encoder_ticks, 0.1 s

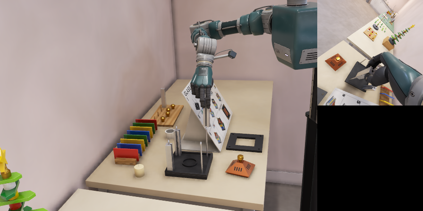R joints 78 39 -88 123 66 -55 20, 416 56 247, 3 1 -100, 37 93 2, 18, tips 16 30 124, 24 63 125, 6 62 125, -10 43 56, -22 42 51. Torso joints 817. Base. Camera 676 1216 714, -6 -93 -36, -99 10 -9
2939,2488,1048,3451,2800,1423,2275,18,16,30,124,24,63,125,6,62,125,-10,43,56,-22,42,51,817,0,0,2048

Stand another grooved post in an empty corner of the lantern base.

2938,2488,1048,3451,2799,1424,2275,3,17,42,121,24,58,123,5,57,122,-10,43,56,-21,42,51,817,0,0,2048
